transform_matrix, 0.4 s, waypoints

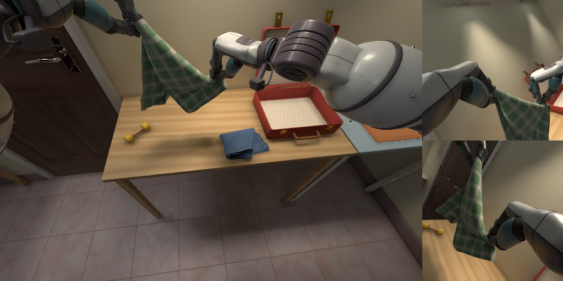R 674 -72 296, 40 29 -87, 71 51 49, 0, tips 18 49 153, 29 60 154, 5 58 153. L 647 115 442, 53 -41 -75, -65 37 -66, 0, tips 21 -52 154, 32 -65 156, 6 -58 152. Base. Head -6 54. Camera 209 -7 599, 59 -6 -81, -10 -99 0
right matrix: -0.583 0.707 0.400 0.674 0.812 0.506 0.290 -0.072 0.003 0.494 -0.869 0.296; gripper: 0.000; thumb: 0.018 0.049 0.153; index: 0.029 0.060 0.154; middle: 0.005 0.058 0.153
left matrix: -0.543 -0.655 0.526 0.647 -0.836 0.367 -0.408 0.115 0.074 -0.661 -0.747 0.442; gripper: 0.000; thumb: 0.021 -0.052 0.154; index: 0.032 -0.065 0.156; middle: 0.006 -0.058 0.152
base: 0.000 0.000 0.000
head: -0.104 0.942

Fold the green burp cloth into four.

right matrix: -0.589 0.699 0.405 0.674 0.808 0.507 0.301 -0.072 0.005 0.505 -0.863 0.296; gripper: 0.058; thumb: 0.022 0.015 0.153; index: 0.030 0.099 0.154; middle: 0.006 0.093 0.155
left matrix: -0.543 -0.654 0.526 0.647 -0.836 0.367 -0.407 0.088 0.073 -0.661 -0.747 0.448; thumb: 0.026 -0.088 0.136; index: 0.028 -0.037 0.142; middle: 0.007 -0.052 0.149
